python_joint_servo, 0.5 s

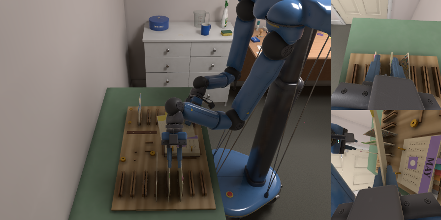R joints -45 0 110 25 -52 33, 405 213 161, 34 82 -46, 30 -56 -77, 6. L joints 16 14 109 -44 -102 48, 477 488 191, 1 71 -70, 99 -11 -10, 26. Torso joints 688. Base. Camera 525 1143 973, -1 -79 -62, -100 2 0
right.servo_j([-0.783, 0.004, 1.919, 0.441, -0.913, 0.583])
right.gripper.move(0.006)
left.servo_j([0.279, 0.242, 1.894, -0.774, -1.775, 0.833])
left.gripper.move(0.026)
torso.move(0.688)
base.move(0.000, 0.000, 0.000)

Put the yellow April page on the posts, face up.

right.servo_j([-0.998, -0.104, 1.743, -0.014, -0.347, 1.390])
right.gripper.move(0.000)
left.servo_j([0.362, 0.344, 1.784, -0.659, -1.774, 0.952])
